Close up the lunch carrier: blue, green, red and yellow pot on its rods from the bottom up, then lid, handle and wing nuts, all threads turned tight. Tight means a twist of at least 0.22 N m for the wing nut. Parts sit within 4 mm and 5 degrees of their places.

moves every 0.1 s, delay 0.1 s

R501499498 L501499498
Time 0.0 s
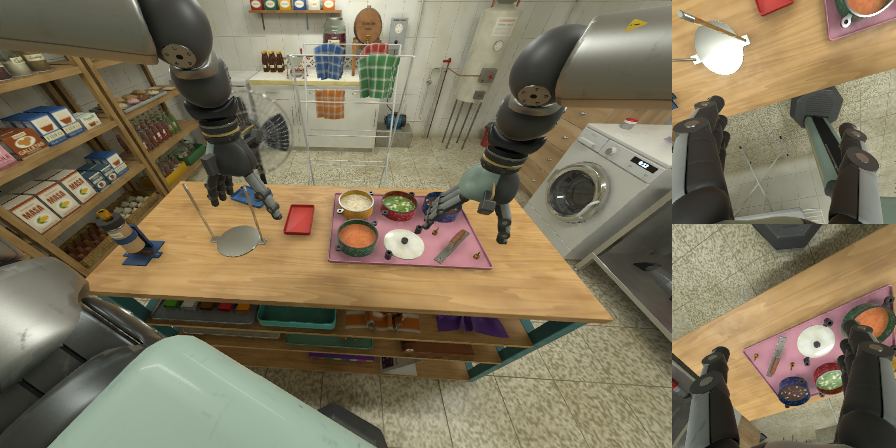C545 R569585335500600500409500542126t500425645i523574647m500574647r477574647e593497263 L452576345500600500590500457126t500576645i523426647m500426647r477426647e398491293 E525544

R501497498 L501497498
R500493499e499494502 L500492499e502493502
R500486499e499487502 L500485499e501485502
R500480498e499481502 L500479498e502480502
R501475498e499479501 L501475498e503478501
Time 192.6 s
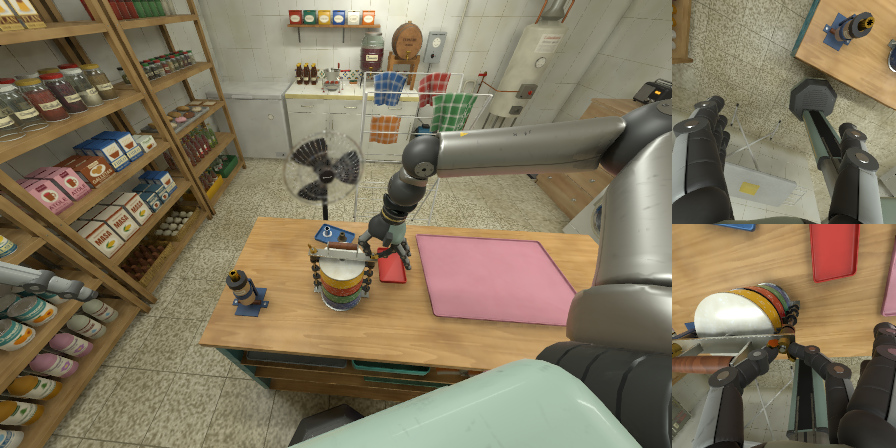C545 R527626348483599502596517477011t500484644i523597634m500512645r477595636e605532319 L388576286500600499596500526126t500576645i523426647m500426647r477426647e380491212 E484545

R501500499497521501500t500506498i500493504m500492497r500493504
R501500499497520500500t500507498i500493504m500489496r500493504
R501500499497519500500t500508497i500493504m500487495r500493504
R501500500497518500500t500510496i500493504m500486494r500493504e498499501
R501499500497515501500i500493504r500493503
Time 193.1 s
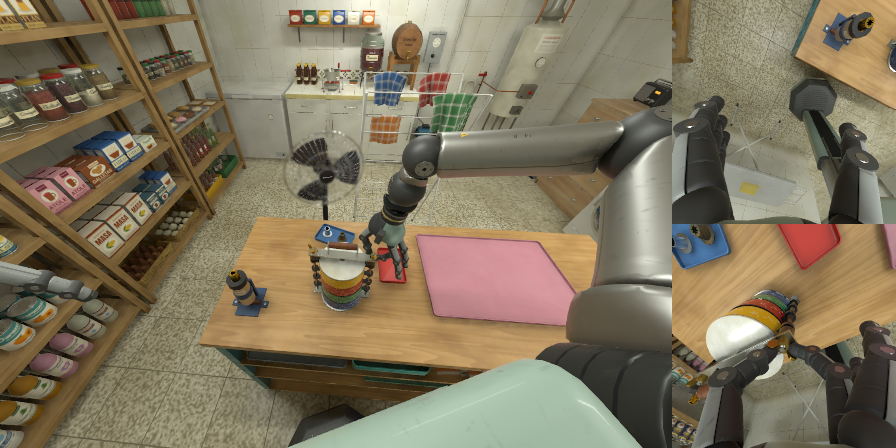C545 R527626347483599503580515442012t500483644i523587640m500513645r477585642e605533319 L388576286500600499596500526126t500576645i523426647m500426647r477426647e380491212 E484545

R501499499498511501500t500509497i500494503m500487495
hold
R501500499499503500500
hold
hold
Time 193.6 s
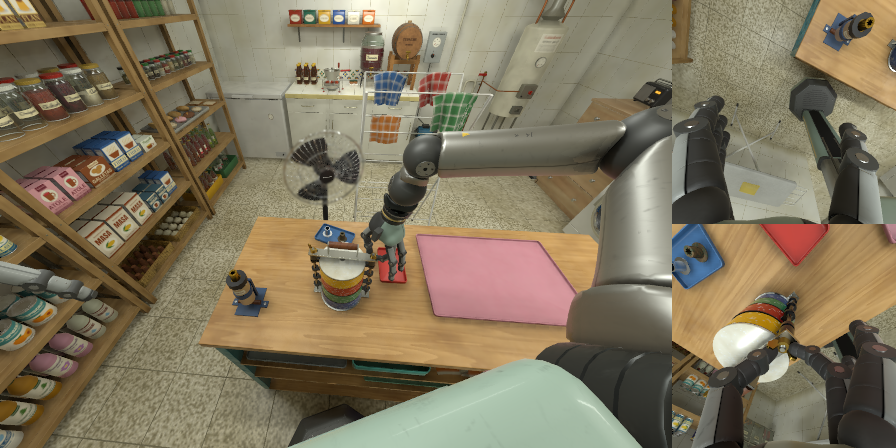C545 R527625347483598502570514430011t500484644i523579645m500513646r477578645e605533318 L388576286500600499596500526126t500576645i523426647m500426647r477426647e380491212 E484545

R501500499499505500500t500507497i500499501m500488495
R501500499498509500500
R501500499498511501500m500489495
R501499499499510501500i500499500m500488495
R501499499499507500500
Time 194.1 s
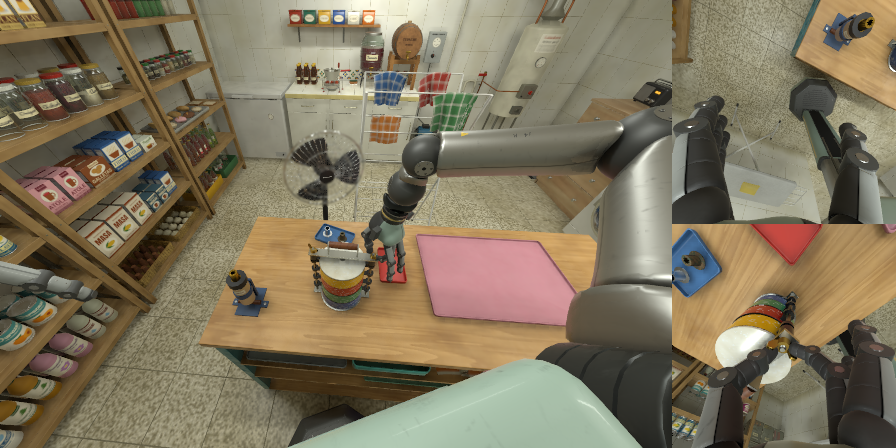C545 R527625347483599502563513423012t500484644i523578645m500513646r477578645e605533319 L388576286500600499596500526126t500576645i523426647m500426647r477426647e380491212 E484545

Rt500509497m500486494
hold
hold
R501500499499505501500
R501500499498509501500
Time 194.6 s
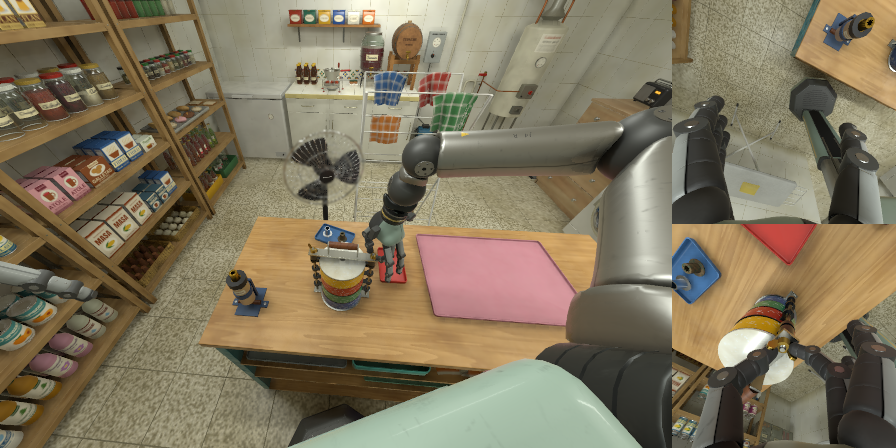C545 R527625347483599502559512420011t500484644i523577645m500513646r477578645e605533319 L388576286500600499596500526126t500576645i523426647m500426647r477426647e380491212 E484545

R501499499498511500500
R501500499498510500500
hold
R502499499499503501500
hold
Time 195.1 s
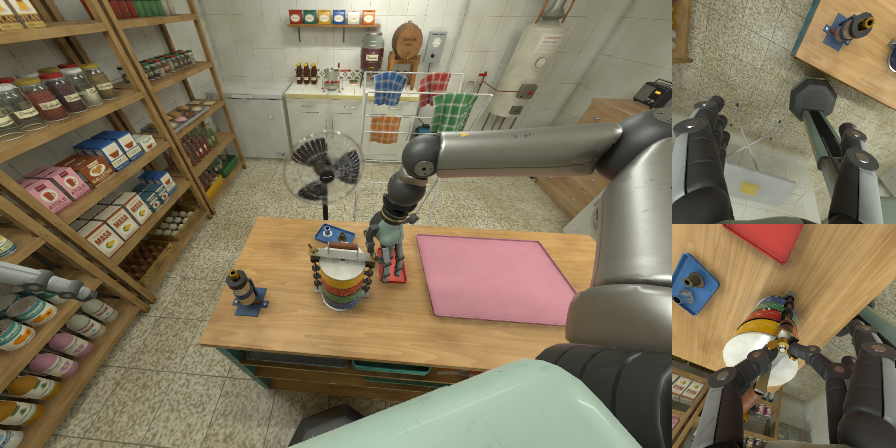C545 R527625347483599502549510413011t500484644i523577645m500513646r477578645e605534319 L388576286500600499596500526126t500576645i523426647m500426647r477426647e380491212 E484545

hold
R501500499499506500500
R501500499498510500500
R501499499498511500500t500507497m500487494
R501500499498510501500
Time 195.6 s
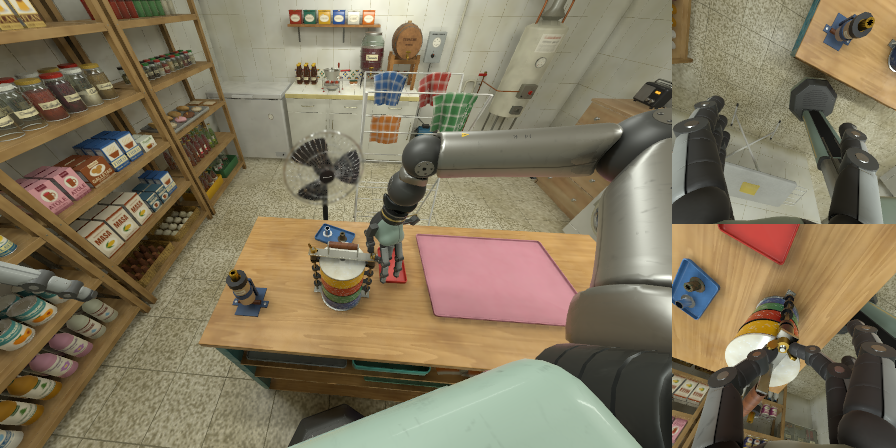C545 R527625347483599503543510410012t500484644i523577645m500513646r477578645e605534319 L388576286500600499596500526126t500576645i523426647m500426647r477426647e380491212 E484545

R501500499498507501500
hold
Rt500509497m500484493
Rt500510497m500483492
Rm500482492
R502499499499506500500
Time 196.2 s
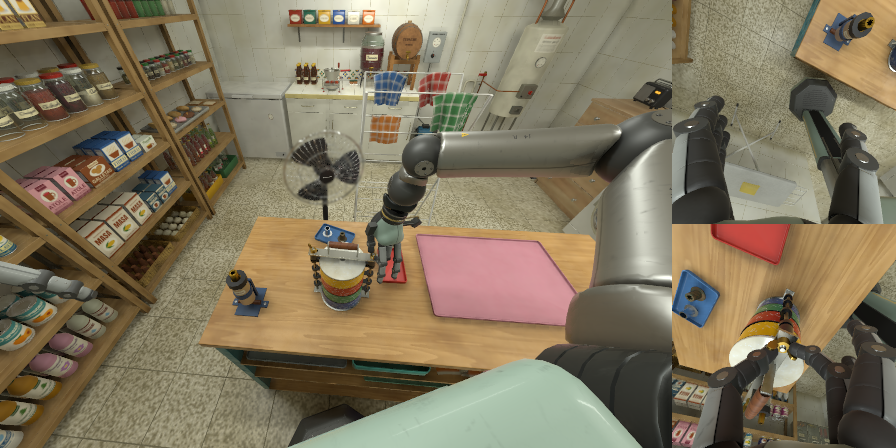C545 R527625347483599502536508407011t500484644i523577645m500513646r477578645e606534319 L388576286500600499596500526126t500576645i523426647m500426647r477426647e380491212 E484545

R502499499498510500500e500497500
R501500499498511501500t500509497m500484493
R501500499498510501500t500508497m500485493
Rt500507498m500486494
Rm500487494
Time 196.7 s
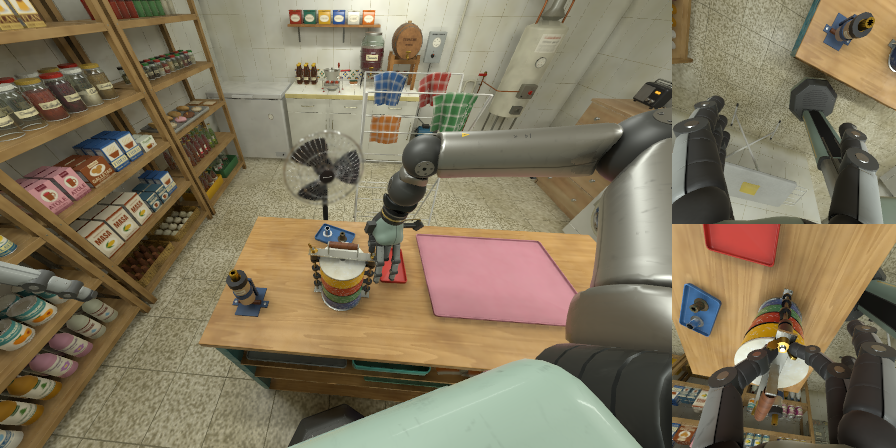C545 R527625347483599503523507403012t500484644i523577645m500513646r477578645e606534319 L388576286500600499596500526126t500576645i523426647m500426647r477426647e380491212 E484545

Rt500506498
Rm500488494
R502500499499503500500
R502500499499506500500
R501500499498510501500
R502499499498511501500t500507498m500485494
R502499499498510501500t500508497m500484493
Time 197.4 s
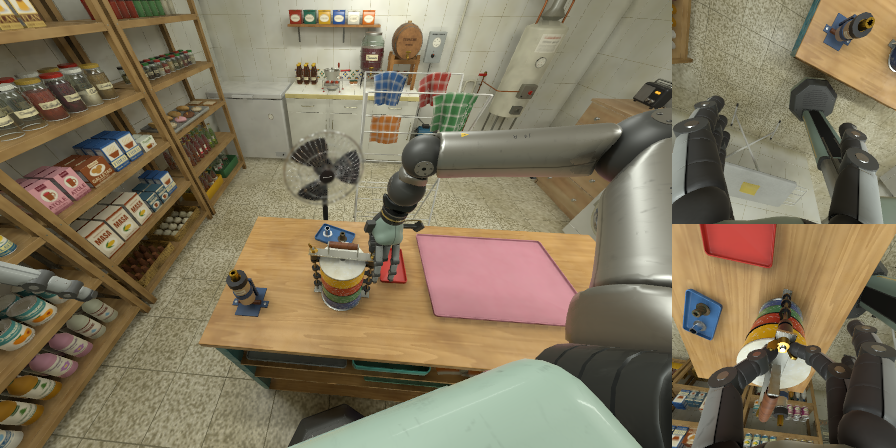C545 R527625347483599503517506402012t500484644i523577645m500514646r477578645e606534319 L388576286500600499596500526126t500576645i523426647m500426647r477426647e380491212 E484545

R501500499498507500500
hold
Rt500507498m500485493
hold
R502500499499503501500
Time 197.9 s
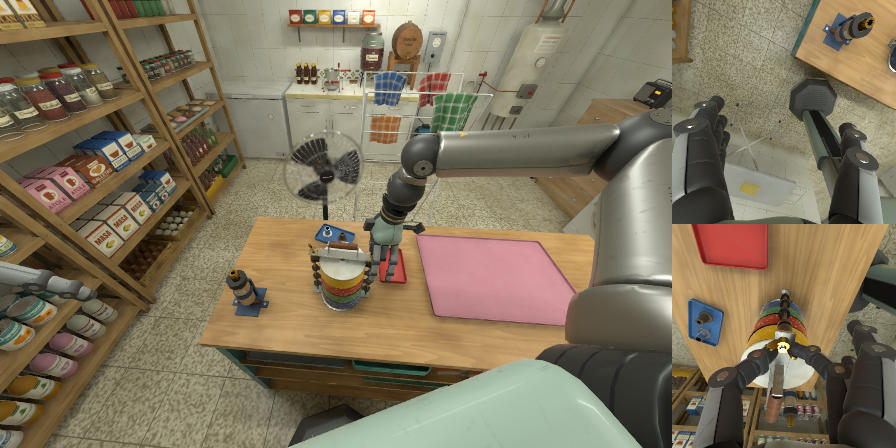C545 R527625347484599502510504401012t500484644i523577645m500514646r477578645e605534319 L388576286500600499596500526126t500576645i523426647m500426647r477426647e380491211 E484545

R502500499499506501500
R502500499498510501500
R501500499498511501500
R501500499498511501500
hold
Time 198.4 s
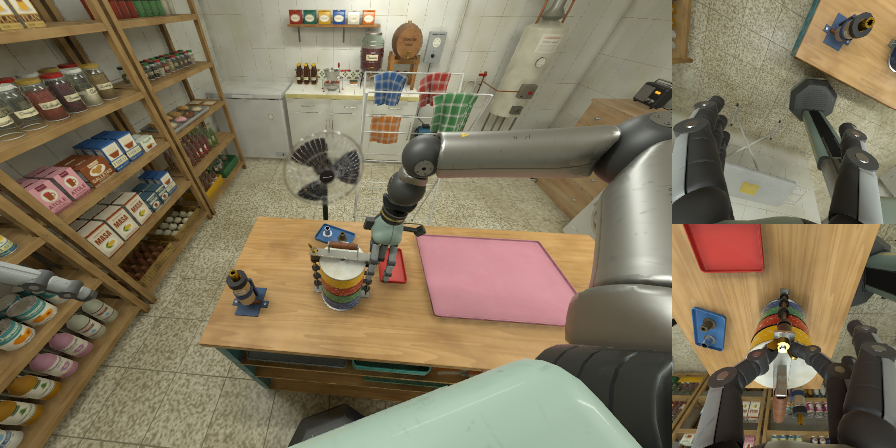C545 R527625347483599503499503400012t500484644i523577645m500514646r477578645e606535319 L388576286500600499596500526126t500576645i523426647m500426647r477426647e380491212 E484545

hold
hold
R502499499498508500500
R502499499497513501500
R501500499497514501500
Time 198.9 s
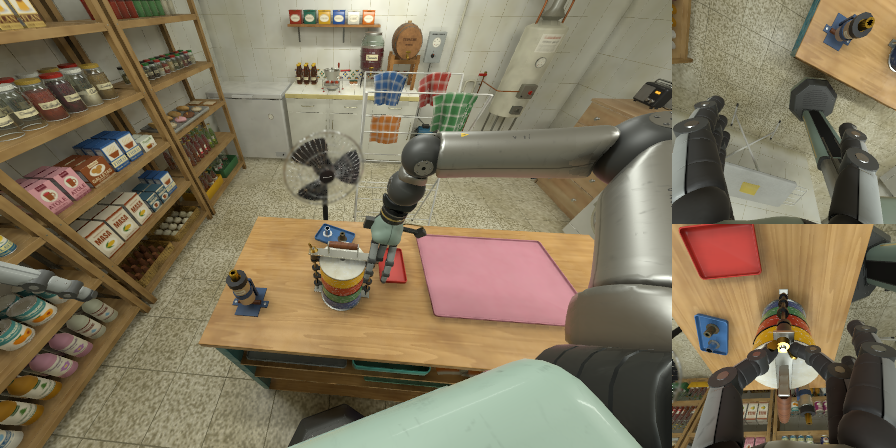C545 R527625347484599503491501400012t500484644i523577645m500514646r477578645e606535319 L388576286500600499596500526126t500576645i523426647m500426647r477426647e380491212 E484545

R501500499498512501500
R501500499498508501500
Rt500509497m500486494
hold
hold
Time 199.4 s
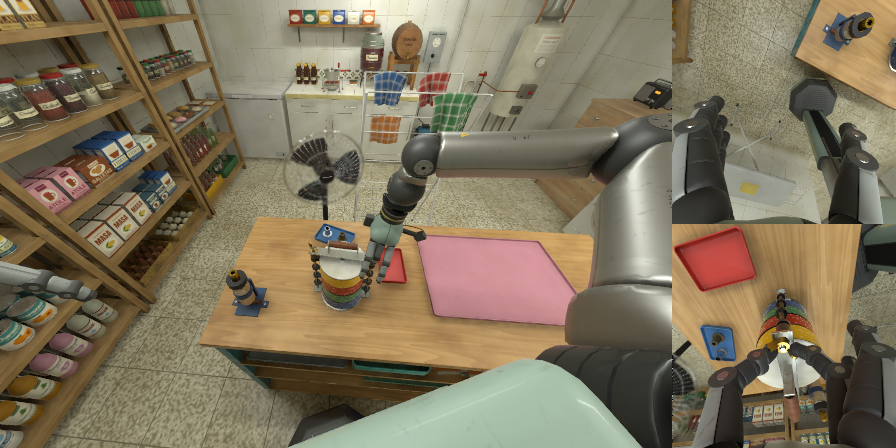C545 R527625347483599502479499402013t500484644i523577645m500514646r477578645e606536319 L388576286500600499596500526126t500576645i523426647m500426647r477426647e380491212 E484545

R501500499499507500500
R501500499498512501500
R501500498497515501500e500499500
R501500498497518501500
R501500499497516501500t500508497
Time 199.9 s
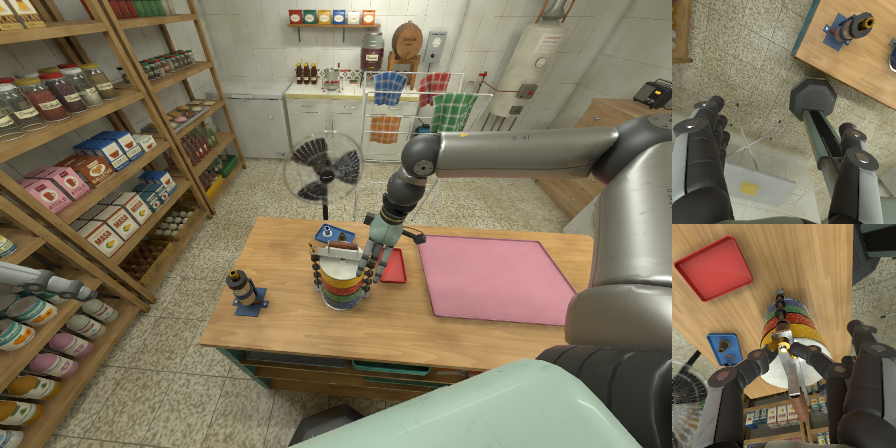C545 R527625347483599502465496406013t500484644i523577645m500515646r477578645e606536319 L388576286500600499596500526126t500576645i523426647m500426647r477426647e380491211 E484545

R501500499497512501500m500486494
R501500499498508501500
Rm500485494
hold
hold
R501499498499506501500
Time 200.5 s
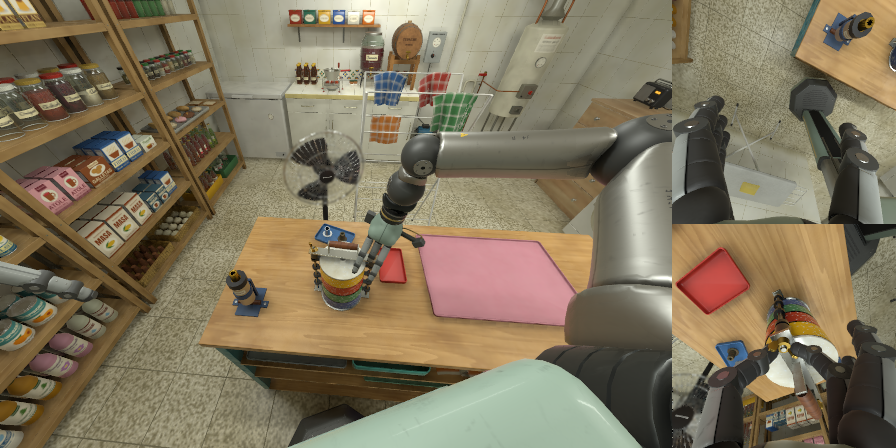C545 R527625347483599502453494412013t500485644i523577645m500515647r477578645e605536319 L388576286500600499596500526126t500576645i523426647m500426647r477426647e380491211 E484545

R501499498498510501500
R501500499498514501500
R501500500498517501500
R501499500498515501500
R501499500498511501500
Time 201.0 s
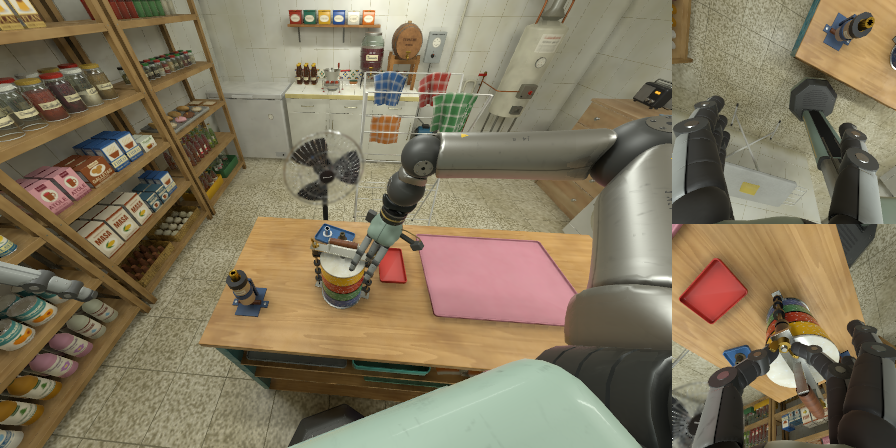C545 R527625347483599502440492420013t500485643i523577645m500516647r477578645e606537319 L388576286500600499596500526126t500576645i523426647m500426647r477426647e380491212 E484545

R501500501499507501500
hold
R501499500
hold
Rt500505498i500501500m500485494
R501494500500500501500t500499500i500507497m500493496r500506497
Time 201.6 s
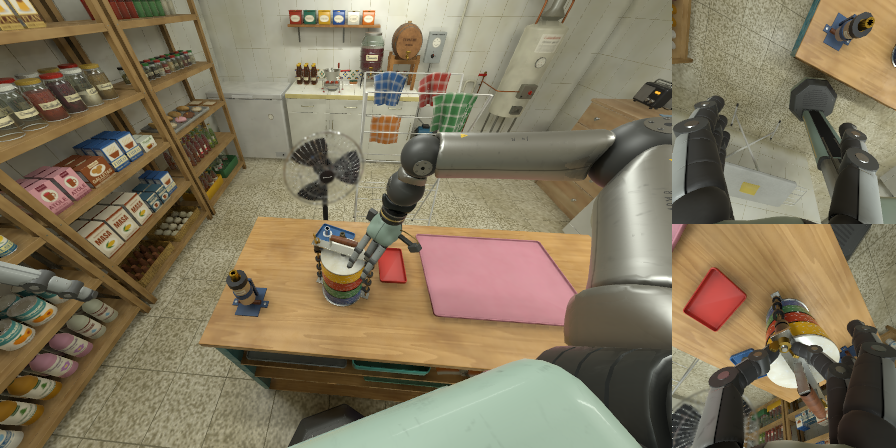C545 R527625347484599502434491426013t500486643i523577645m500516647r477578645e606537319 L388576286500600499596500526126t500576645i523426647m500426647r477426647e380491212 E484545

R501488500500498501500t500487501i500516491m500508499r500513493
R501478500501494501500t500479501i500519488m500518499r500518489
R500470499502491500500t500479501i500516488m500519500r500515490e501484496
R494473492502490499500t500486500i500512491r500510493e492478499
R485476486502490497500t500493500m500506500r500506496e484473503
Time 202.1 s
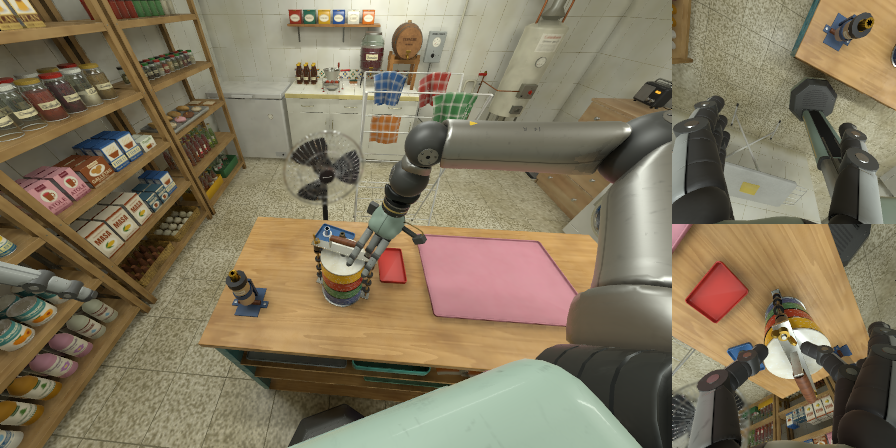C545 R527618347483599502441491420044t500469645i523596634m500530647r477594635e606533318 L388576286500600499596500526126t500576645i523426647m500426647r477426647e380491211 E484545

R477483480500494495500t500498500m500501500r500504497e473477510
R472491475499498494500r500504497e465477512
R470495472499500494500e460474511
R472496473500500494500e459478510
R474496473499500495500e461484509
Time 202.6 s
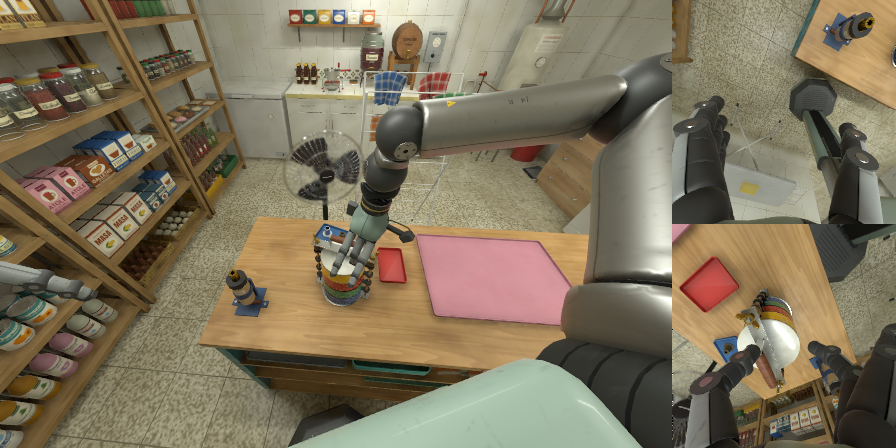C545 R515610336492600501448497415055t500463645i523603629m500536647r477602629e591519322 L388576286500600499596500526126t500576645i523426647m500426647r477426647e380491212 E484545

R476496475499500496500
R482497482499500497500
R489498488500500498500e479491501
R496498494500500499500
R500499497
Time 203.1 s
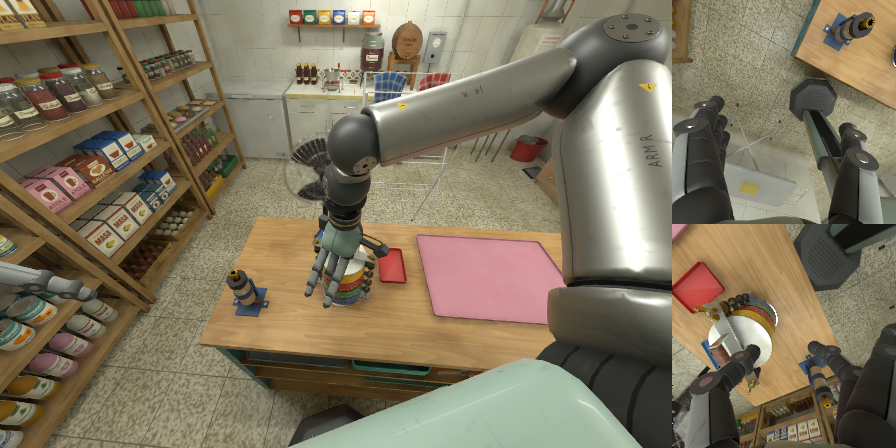C545 R503609325500600500448500415055t500463645i523603629m500536647r477603629e574513325 L388576286500600499596500526126t500576645i523426647m500426647r477426647e380491212 E484545

hold
hold
hold
hold
hold
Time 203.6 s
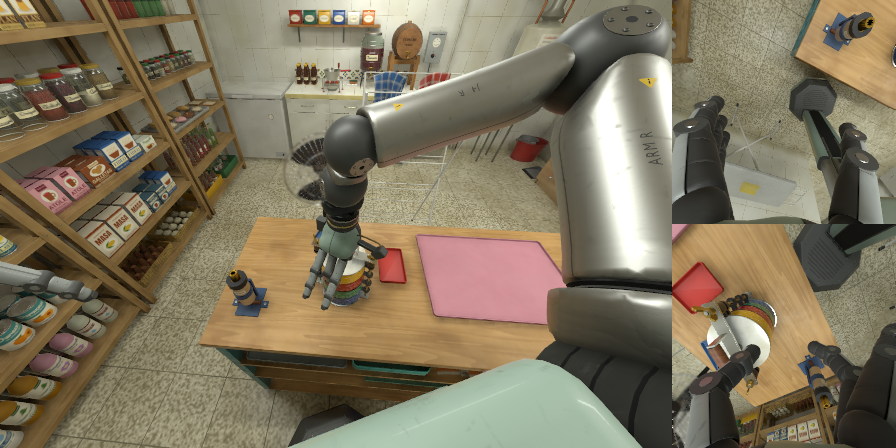C545 R503609325500600500448500415055t500463645i523603629m500536647r477603629e573512325 L388576286500600499596500526126t500576645i523426647m500426647r477426647e380491212 E484545

hold
hold
hold
hold
hold
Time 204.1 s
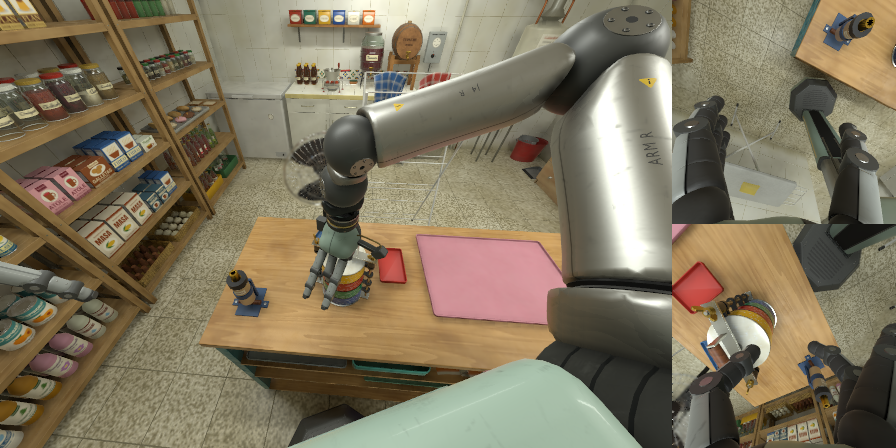C545 R503609325500600500448500415055t500463645i523603629m500536647r477603629e573512325 L388577286500600499596500526126t500576645i523426647m500426647r477426647e380491212 E484545

hold
hold
hold
hold
hold
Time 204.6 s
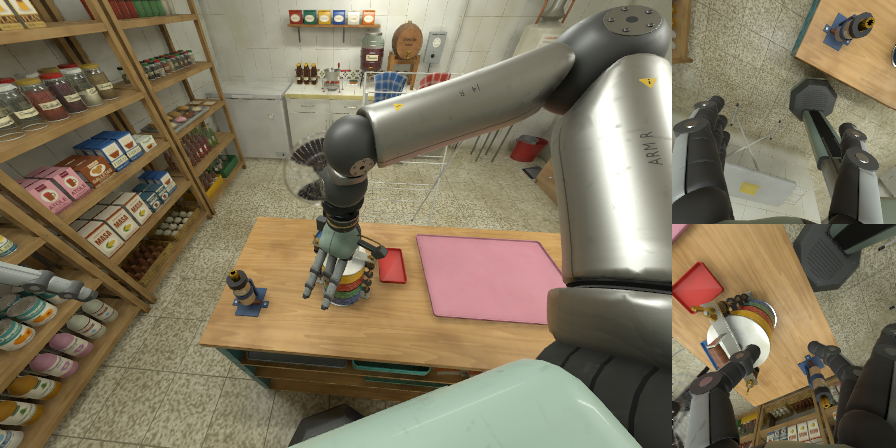C545 R503609325500600500448500415055t500463645i523603629m500536647r477603629e573512325 L388577286500600499596500526126t500576645i523426647m500426647r477426647e380491212 E484545

done
